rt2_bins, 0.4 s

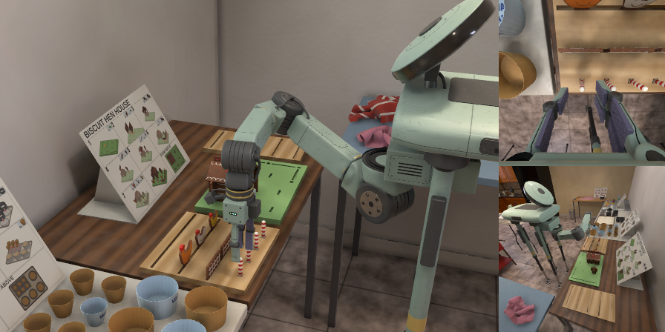R 530 225 95, 0 0 -100, -1 -100 0, 46. Base. Camera 116 1370 926, 29 -85 -45, -95 -33 1

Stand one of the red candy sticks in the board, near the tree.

0 128 128 114 128 128 128 157 128 128 128
